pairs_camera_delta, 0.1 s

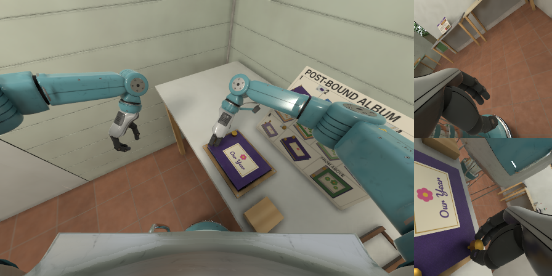R 36 7 564, -21 47 86, -47 72 -51, 18, tips 15 31 124, 24 63 125, 6 64 125. L -287 15 524, 0 59 81, 52 -69 50, 33, tips 15 -23 124, 24 -70 125, 7 -71 126. Base. Head 0 54. Camera 1361, 0 -58 -81

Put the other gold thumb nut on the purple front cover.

R: position x=+1 y=+2 z=+3 grip=-15 thumb thumb_x=+1 thumb_y=+13 thumb_z=-4 index index_x=-1 index_y=-7 index_z=-2 middle middle_x=+0 middle_y=-7 middle_z=-2 | L: grip=-1 thumb thumb_x=+0 thumb_y=+0 thumb_z=+0 index index_x=+0 index_y=+0 index_z=+0 middle middle_x=+0 middle_y=+0 middle_z=+0 | base forward=+0 left=+0 turn_left=+0.0
